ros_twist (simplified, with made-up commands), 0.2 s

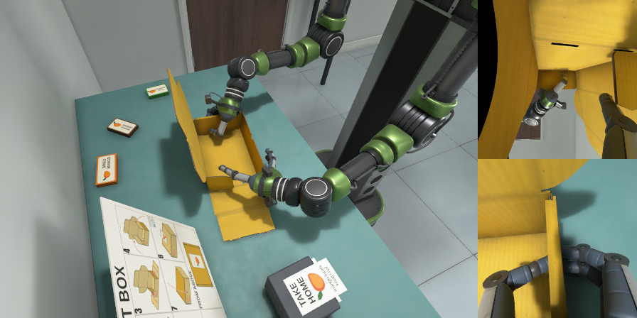R 574 -131 15, 56 -12 -82, -18 -98 2, 5, tips 0 -10 128, 12 11 130, -12 11 130. L 532 78 68, 4 -94 -34, 100 1 8, 126, tips 0 75 145, 12 -74 146, -12 -74 146. Base. Camera 771 521 714, -27 -56 -78, -91 41 2

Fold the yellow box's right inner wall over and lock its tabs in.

right_twist: {linear: {x: 0.000, y: 0.000, z: 0.000}, angular: {x: 0.00, y: 0.00, z: 0.00}}
right_gripper: {position: 0.000}
right_thumb: {thumb_x: 0.000, thumb_y: 0.000, thumb_z: 0.000}
right_index: {index_x: 0.000, index_y: 0.000, index_z: 0.000}
right_middle: {middle_x: 0.000, middle_y: 0.000, middle_z: 0.000}
left_twist: {linear: {x: 0.001, y: 0.003, z: 0.055}, angular: {x: 0.04, y: -0.08, z: 0.00}}
left_gripper: {position: 0.126}
left_thumb: {thumb_x: 0.000, thumb_y: 0.000, thumb_z: 0.000}
left_index: {index_x: 0.000, index_y: 0.000, index_z: 0.000}
left_middle: {middle_x: 0.000, middle_y: 0.000, middle_z: 0.000}
cmd_vel: {linear: {x: 0.000, y: 0.000}, angular: {z: 0.00}}
